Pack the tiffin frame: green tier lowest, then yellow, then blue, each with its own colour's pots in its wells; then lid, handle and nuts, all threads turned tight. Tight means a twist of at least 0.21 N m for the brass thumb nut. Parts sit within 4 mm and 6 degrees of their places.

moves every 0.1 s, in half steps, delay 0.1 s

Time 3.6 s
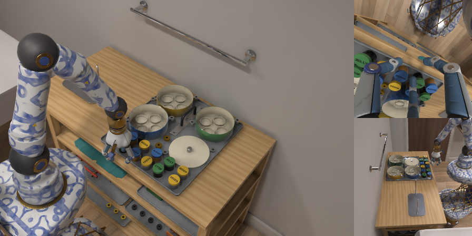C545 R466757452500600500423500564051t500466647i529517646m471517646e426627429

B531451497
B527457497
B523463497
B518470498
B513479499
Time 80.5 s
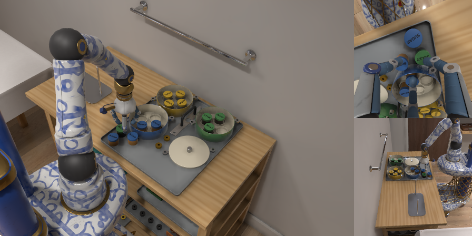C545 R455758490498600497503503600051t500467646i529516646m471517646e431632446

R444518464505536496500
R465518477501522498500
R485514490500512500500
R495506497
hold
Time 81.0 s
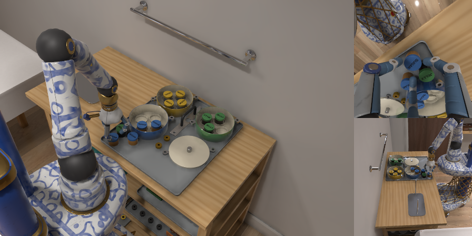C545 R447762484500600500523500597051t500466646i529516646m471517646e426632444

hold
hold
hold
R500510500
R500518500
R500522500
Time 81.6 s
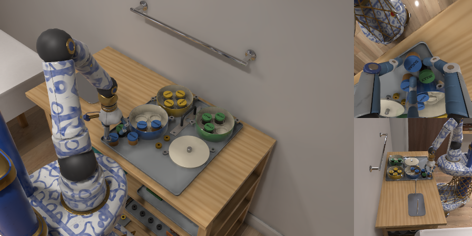C545 R447764484500600499522501597051t500466646i529516646m471517646e426632446

R500520500
R500512500
R500504500
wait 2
Rt500502500i498499500m502499500
Rt500508500i493496500m507496500
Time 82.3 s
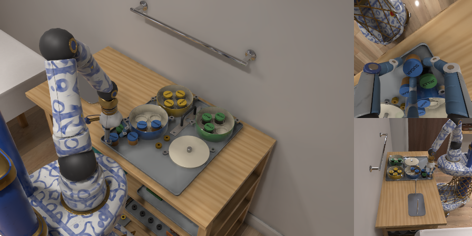C545 R447767484500600499522500597050t500467646i529516646m471517646e426634448

Rt500503500i499500500m502499500
Rt500504499i495497499m505497499
Rt500508497i489494496m511494496
Rt500513496i484491494m516491494
R500496500
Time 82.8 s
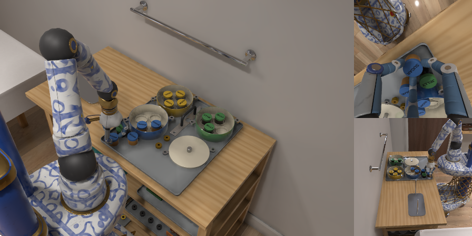C545 R447767484500600500522500597038t500473646i523513646m476514646e426634448

R500482500
R500464500
R500434500
R502414501m513492494
R511420506500506500500
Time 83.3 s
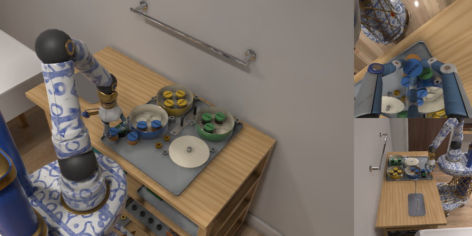C545 R447753484500600500522500598037t500473646i523513646m477514646e427628436

R522444518501512498500
R546476538502518496500
R568500554504520497500
R581510565504522497500e497532578
R584512567505524496500e503538579
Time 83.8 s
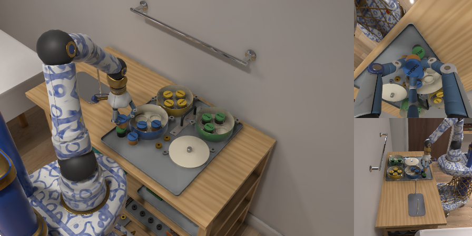C545 R460747496502600502538498593037t500473646i523513646m477514646e428630442

R586514568506524497500e514540575
R586514568508524498500e523542571
R586512568508522498500
R582514564506522497500
R563528547506520497500
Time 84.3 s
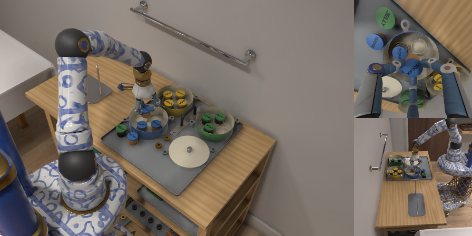C545 R483751514504600505557493582037t500473646i523513646m477514646e435642461

R539542532506516497500
R518544517
R506538506503502499500
R498522499
hold
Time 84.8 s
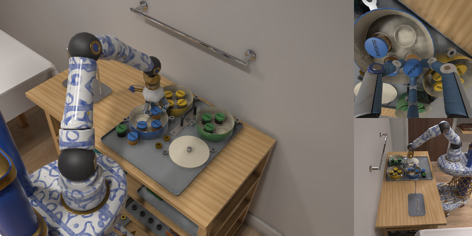C545 R488761518506600507562491578037t500473646i523513646m477514646e439649468

hold
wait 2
R500502500
R500508500
R500514500
R500518500
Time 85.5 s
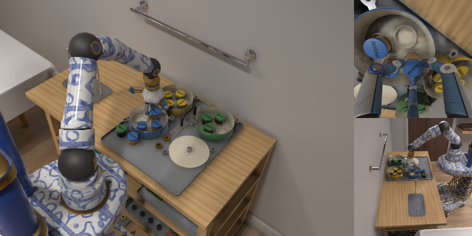C545 R488762518506600508562490578037t500473646i523513646m477514646e439650469

R500514500
R500508500
R500504500
hold
hold
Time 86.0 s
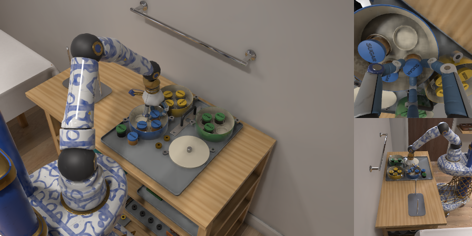C545 R488765518506600508562490578037t500473646i523513646m477514646e439651470

hold
Rt500505498i493496498m507496498
Rt500501500i499500500m501500500
Rt500499500i501500500m499500500
Rt500498500i501501500m499501500
Rt500498500i502501500m498501500
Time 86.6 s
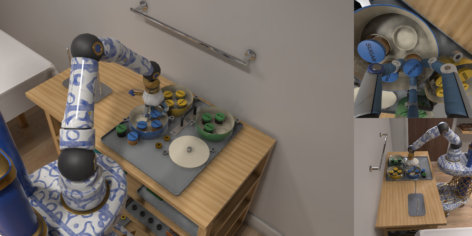C545 R488765518506600508562490578041t500472646i524514646m475515646e439651470

Rt500497500m498501500
Rt500497500i503501500m497501500
Rt500497500
Rt500498500i502501500m498501500
Ri502501500
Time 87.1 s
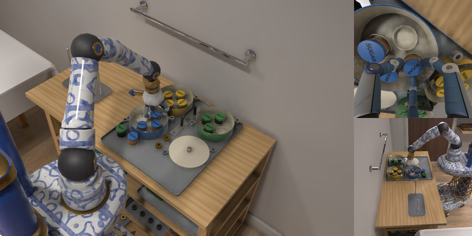C545 R488765518506600508562490578048t500467646i528516646m472516646e439651470

R500492500t500499500
R498476499i501501500
R487460491500502500500
R467454478499506502500e466470471
R440462464495510504500
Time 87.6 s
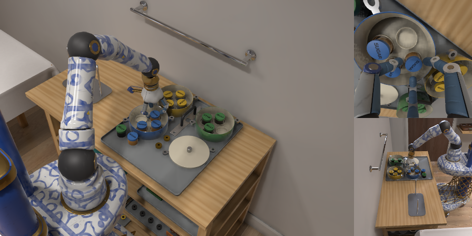C545 R485758516506600508564490576051t500467646i529517646m471516646e436646466

R421480453493512505500
R409496445493512505500
R406500443494514506500
R411504446493514505500
R422512452493512505500
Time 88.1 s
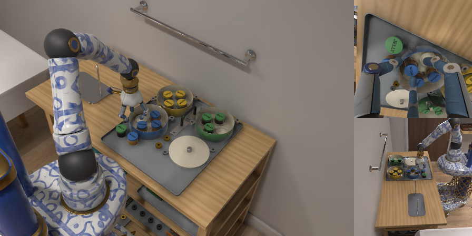C545 R462756502502600503573497569051t500467646i529517646m471516646e424637454

R440522464493510505500
R467530480
R489528494
hold
hold
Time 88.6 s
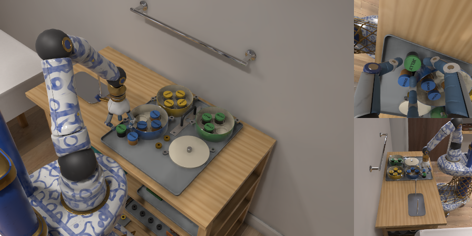C545 R454762497500600499576500566051t500467646i529517646m471516646e421638454

R500500500
hold
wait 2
R501508498e496506507
R501518498e497510514
R500524500e501512516
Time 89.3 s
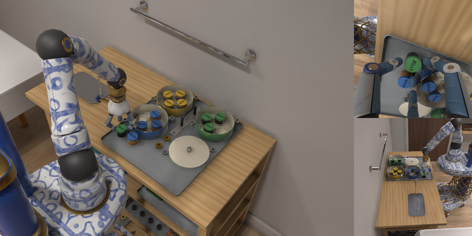C545 R454764497500600499576500566051t500467646i529517646m471516646e421639455

R500522500e504510514
R498512499502500501500e502506508
hold
hold
R500500500
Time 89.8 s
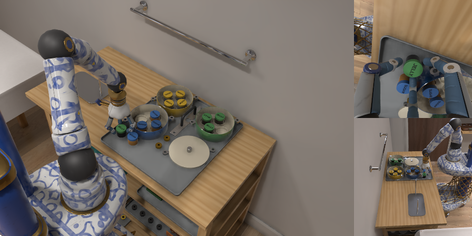C545 R454767497500600500576500565051t500467646i529517646m471516646e421641457

Rt500502500i498499500m502499500
Rt500508500i493496500m507496500
Rt500501500i499499500m501499500
Rt500505499i493496498m507496498
Rt500503500i497498500m503498500
Ri496498500
Rt500502499i497499499m502499499
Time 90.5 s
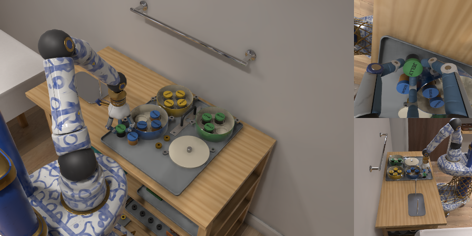C545 R454767497500600500576500565040t500472646i524514646m476514646e421640457

Rt500506497i491495496m509495496
Rt500511495i486492493m514492493
Ri486492494m514492494
R500496500
R500484500
R500466500
R500440500
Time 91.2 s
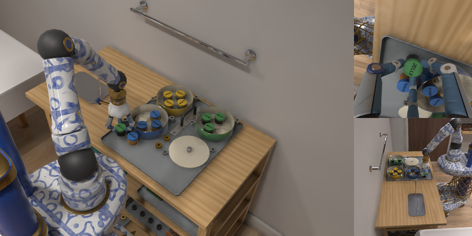C545 R454763497500600500576500565038t500473646i523514646m477513645e421639455

R504420502500498500500
R518430500498494499500
R538454500496490498500
R572478504496484498500
R603492507496482498500
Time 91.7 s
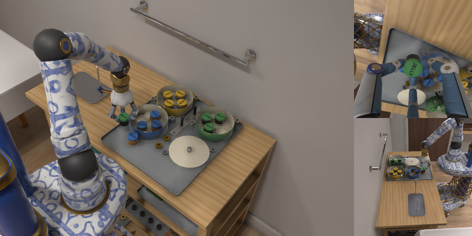C545 R462749497501600499570500571038t500473646i523514646m477513645e425634448

R618500508496480498500
R622500508497480496500e553528546
R625500507499478497500e556530543
R626500506499478497500
R626500506497478496500
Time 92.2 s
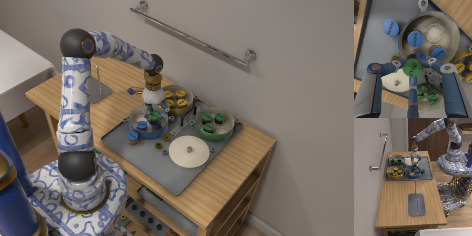C545 R495749500502600497555502583038t500473646i523514646m477513645e440641460

R625500507497478496500
R625500507497480496500
R627500508498480495500
R625500507500478496500
R625498507499478497500
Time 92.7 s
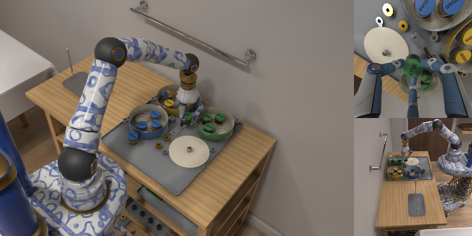C545 R529749502504600495538503592038t500473646i523514646m477513645e462654467

R627498508497478496500e587570510
R622500508497478496500t500510497i488491495e590580505
R606504509499482497500
R587512507499484497500
R554534506499488497500
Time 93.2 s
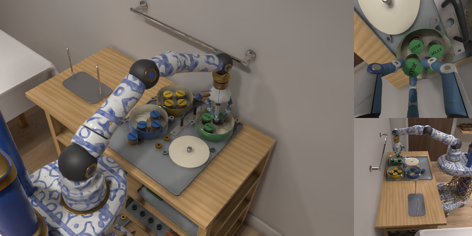C545 R558750504506600493521506598038t500472646i523513646m477513645e486675466

R525556504500490496500
R507554504
R501540503i486493494
R499520502
hold
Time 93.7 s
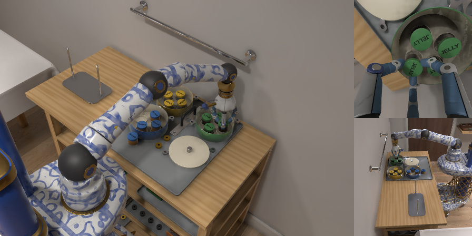C545 R562762504508599493517506598038t500472646i523513646m477513645e489682467

hold
hold
hold
R500504500
R500508500
R500514500
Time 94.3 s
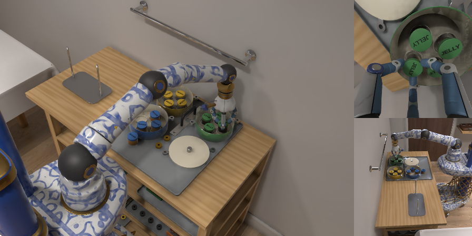C545 R562763504508599493517506598038t500472646i523513646m477513645e489682467

R500518500
R502516501
R502510501
hold
hold
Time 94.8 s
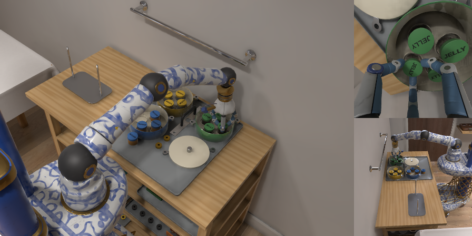C545 R562766504508599493517506598037t500472646i523513646m477513645e490684467

Rt500508497i490494496m509494496
Rt500503499i497498499m503498499
Rt500499500i501500500m500501500
Rt500499500i501501500m499501500
Rt500498500i502501500m499501500
Rt500498500i502501500m498501500
Rt500497500i503501500m498501500
Ri502501500
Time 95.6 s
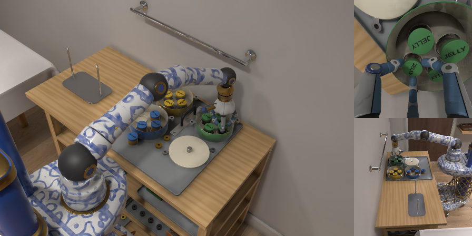C545 R562766504508599493517506598044t500469646i526514646m475514646e490684467

Ri502502500m498502500
Rt500499500i502502500m498502500
R500498500
R500482500i501501501m498501501
R497466501
R486456497502502501500
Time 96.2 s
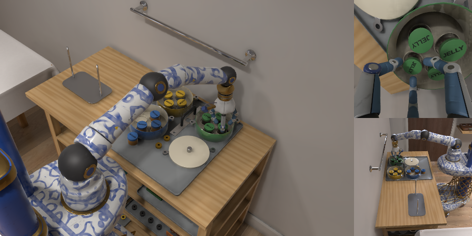C545 R562762505508599493517505598051t500467646i529517647m471517647e489682467

R465456493501504503500
R431470489501508503500
R398488482504512502500e416414514
R378498478504514502500
R371498475503516504500
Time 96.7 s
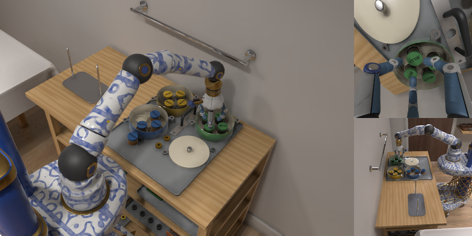C545 R541756501507600496524503597051t500467646i529517647m471517647e471661468

R368498475502516505500
R368498475502514505500
R368500475500514504500
R368500475500516504500
R367500477502516505500
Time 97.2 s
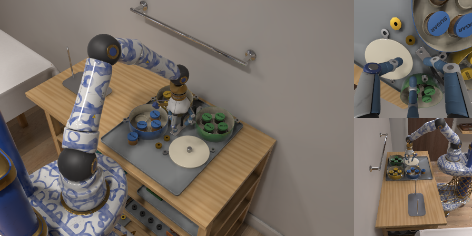C545 R506756494504600497538501593051t500467646i529517647m471517647e449644461

R367498477502514505500e428458460
R370498476502514505500e432464457
R374500476502514505500e440468455
R393506480502514505500
R417514486500510504500
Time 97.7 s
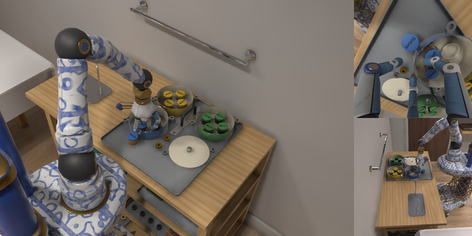C545 R473756487501600500549500587051t500467646i529517647m471517647e433634449

R454524494499506502500
R483530498
R498522499501502503500
hold
R500500500
